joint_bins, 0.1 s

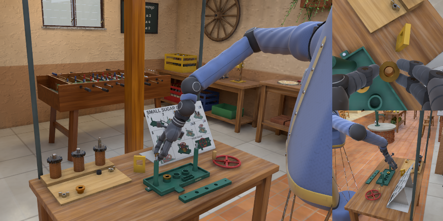R joints 93 64 -124 119 -41 -31 -159, 691 -377 117, 43 5 -90, 36 -92 12, 28, tips 0 -25 176, 15 25 178, -15 25 178. Torso joints 851. Base. Camera 220 802 685, 34 -90 -27, -93 -36 3

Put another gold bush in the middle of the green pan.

126 131 128 129 125 136 127 21 128 128 128 128 128 128 128 128 128 128 128 128 128
